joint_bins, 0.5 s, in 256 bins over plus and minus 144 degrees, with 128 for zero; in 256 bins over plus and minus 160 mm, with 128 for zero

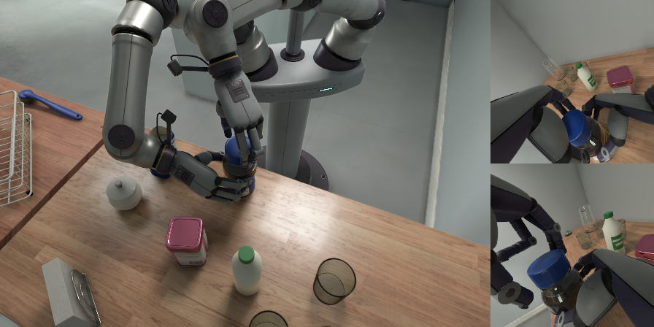R joints 26 43 72 46 73 -47, 511 -283 85, -35 77 -53, 92 38 -6, 67, tips 17 6 137, 26 92 138, 6 88 138, -15 84 134. L joints -60 76 38 -47 81 88, 501 -276 163, 0 0 -100, -94 -34 0, 73, tips 17 -7 137, 27 -96 138, 5 -97 138, -11 -31 88. Camera 928 -320 654, -61 8 -79, 16 99 -2

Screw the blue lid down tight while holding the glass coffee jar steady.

128 128 128 128 128 128 126 128 128 128 128 128 128 128 128 128 128 129 128 128 127 130 128 127 128 161 128 123 128 128 128 128 128 128 128 128 128 128
